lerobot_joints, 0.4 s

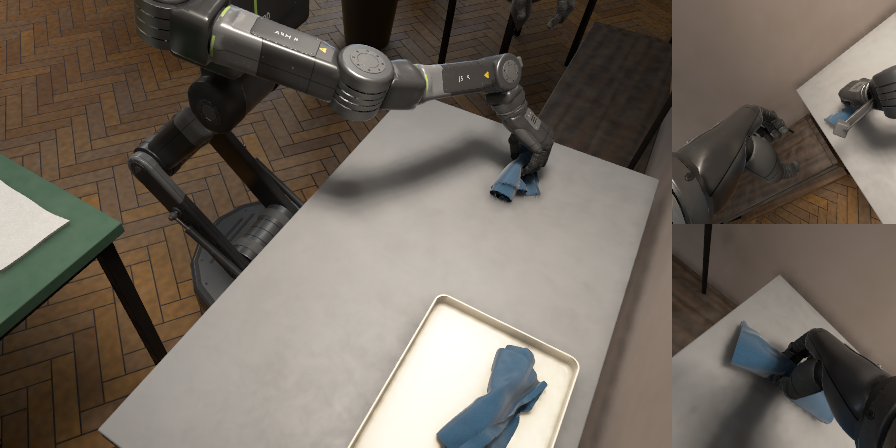R joints 77 -12 -93 44 44 -61 69, 608 126 16, 0 0 -100, 100 2 0, 6, tips 16 34 124, 21 57 126, 4 52 125, -13 51 122, -28 52 109. L joints 64 51 -35 105 57 -93 30, 525 298 244, 0 0 -100, -100 7 0, 47, tips 15 -15 124, 21 -78 125, 4 -78 125, -13 -78 121, -28 -80 110. Torso joints 282. Base. Camera 640 -800 767, -30 58 -75, 88 48 1
{"right_j1.pos": 76.9, "right_j2.pos": -12.4, "right_j3.pos": -93.3, "right_j4.pos": 44.0, "right_j5.pos": 43.7, "right_j6.pos": -61.5, "right_j7.pos": 69.2, "right_grip.pos": 6, "right_thumb_x.pos": 16.5, "right_thumb_y.pos": 33.6, "right_thumb_z.pos": 123.5, "right_index_x.pos": 20.7, "right_index_y.pos": 57.5, "right_index_z.pos": 125.6, "right_middle_x.pos": 3.7, "right_middle_y.pos": 52.3, "right_middle_z.pos": 125.0, "right_ring_x.pos": -13.2, "right_ring_y.pos": 51.1, "right_ring_z.pos": 122.4, "right_little_x.pos": -27.5, "right_little_y.pos": 51.6, "right_little_z.pos": 108.8, "left_j1.pos": 64.0, "left_j2.pos": 51.4, "left_j3.pos": -34.9, "left_j4.pos": 105.4, "left_j5.pos": 57.2, "left_j6.pos": -93.3, "left_j7.pos": 30.4, "left_grip.pos": 49, "left_thumb_x.pos": 15.2, "left_thumb_y.pos": -15.5, "left_thumb_z.pos": 124.2, "left_index_x.pos": 21.0, "left_index_y.pos": -77.7, "left_index_z.pos": 125.2, "left_middle_x.pos": 3.6, "left_middle_y.pos": -77.9, "left_middle_z.pos": 125.1, "left_ring_x.pos": -12.5, "left_ring_y.pos": -78.1, "left_ring_z.pos": 121.4, "left_little_x.pos": -28.0, "left_little_y.pos": -80.3, "left_little_z.pos": 109.6, "t1.pos": 281.7, "forward.pos": 0.0, "left.pos": 0.0, "turn_left.pos": 0.0}

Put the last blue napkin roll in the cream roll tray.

{"right_j1.pos": 77.6, "right_j2.pos": -12.0, "right_j3.pos": -92.8, "right_j4.pos": 44.9, "right_j5.pos": 44.0, "right_j6.pos": -62.3, "right_j7.pos": 69.1, "right_grip.pos": 0, "right_thumb_x.pos": 18.8, "right_thumb_y.pos": 64.7, "right_thumb_z.pos": 108.7, "right_index_x.pos": 19.2, "right_index_y.pos": 37.1, "right_index_z.pos": 117.4, "right_middle_x.pos": 5.2, "right_middle_y.pos": 42.2, "right_middle_z.pos": 120.9, "right_ring_x.pos": -12.2, "right_ring_y.pos": 48.1, "right_ring_z.pos": 121.3, "right_little_x.pos": -27.5, "right_little_y.pos": 50.6, "right_little_z.pos": 108.8, "left_j1.pos": 64.1, "left_j2.pos": 51.4, "left_j3.pos": -34.9, "left_j4.pos": 105.4, "left_j5.pos": 57.2, "left_j6.pos": -93.3, "left_j7.pos": 30.4, "left_grip.pos": 50, "left_thumb_x.pos": 15.3, "left_thumb_y.pos": -15.7, "left_thumb_z.pos": 124.2, "left_index_x.pos": 21.0, "left_index_y.pos": -78.2, "left_index_z.pos": 125.1, "left_middle_x.pos": 3.7, "left_middle_y.pos": -78.5, "left_middle_z.pos": 125.0, "left_ring_x.pos": -12.4, "left_ring_y.pos": -77.7, "left_ring_z.pos": 121.3, "left_little_x.pos": -28.0, "left_little_y.pos": -79.6, "left_little_z.pos": 108.9, "t1.pos": 281.7, "forward.pos": 0.1, "left.pos": 0.1, "turn_left.pos": 0.0}
